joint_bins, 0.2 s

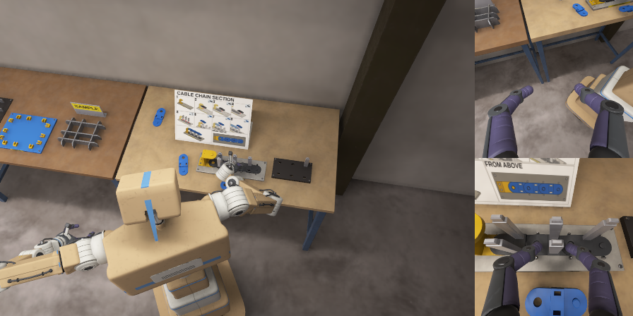R joints 2 40 -33 106 17 -72 148, 411 -411 79, 53 -36 -77, -54 -84 2, 38, tips 0 -27 146, 0 27 147. L joints 4 104 -60 128 4 4 149, 279 362 190, 48 -50 -72, -72 -70 0, 68, tips 0 43 146, 0 -42 147. Torso joints 666. Base. Camera -540 -95 1895, 47 -17 -87, -36 -93 -1

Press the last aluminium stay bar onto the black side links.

123 137 125 146 136 118 128 76 128 128 128 128 128 128 128 128 128 128 128 128 128 139 128 128 128 128 128 128 128 128 128 128
